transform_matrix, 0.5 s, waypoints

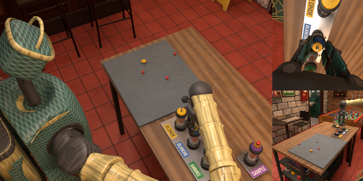R 551 -332 1006, 0 0 -100, 96 -28 0, 36. Base. Camera -52 -791 2124, 37 54 -76, 77 -63 -7
matrix: 0.279 0.960 0.002 0.551 0.960 -0.279 0.004 -0.332 0.005 0.000 -1.000 1.006; gripper: 0.036
base: 0.000 0.000 0.000

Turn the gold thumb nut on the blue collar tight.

matrix: -0.631 0.775 0.002 0.551 0.775 0.631 0.002 -0.332 0.000 0.003 -1.000 1.006
base: 0.000 0.000 -0.001
